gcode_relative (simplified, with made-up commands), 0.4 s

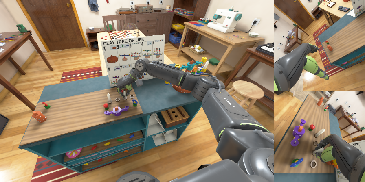R 554 -89 50, 1 -1 -100, 30 96 0, 6, tips 15 35 124, 24 54 125, 6 59 125, -10 40 63, -21 39 57. L 377 399 265, 1 0 -100, -100 0 -1, 96, tips 15 12 123, 21 -106 124, 4 -106 125, -13 -107 122, -28 -104 102. Base. Camera 99 -23 536, 67 -21 -71, -30 -95 0

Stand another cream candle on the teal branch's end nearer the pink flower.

T1 G91 G1 X-0.1 Y-5.0 Z9.2 A0.0 B0.0 C0.0 S0.0
T1 M100 (index) -0.1 -1.5 -0.3
T1 M100 (middle) 0.2 -1.0 -0.2
T1 M100 (ring) 0.1 -0.1 -2.6
T1 M100 (little) 0.4 0.7 -2.7
